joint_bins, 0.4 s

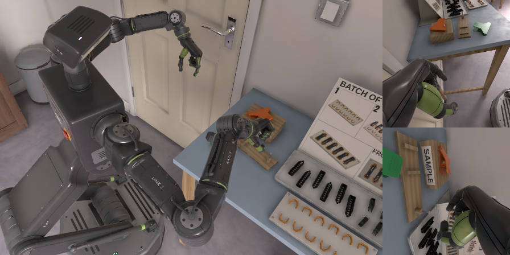R joints 80 89 -68 126 58 -60 -7, 464 -415 113, 41 -54 -73, 80 60 0, 11, tips 17 28 106, 17 66 108, 6 43 75, -10 40 66, -21 39 60. L joints 84 36 -69 82 113 -76 -10, 495 77 96, -35 -18 -92, -47 88 1, 34, tips 15 -13 124, 15 -80 125, 7 -44 74, -10 -40 66, -22 -39 60. Torso joints 252. Base. Camera -155 -774 892, 43 53 -73, 81 -59 5

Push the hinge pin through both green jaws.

105 135 108 128 67 189 121 30 128 128 128 128 128 128 128 128 128 128 128 128 128 128 128 128 128 128 128 128 128 128 90 128 128 128 128 128 128 128 128 128 128 128 128 128 128 128 128 128 128 128
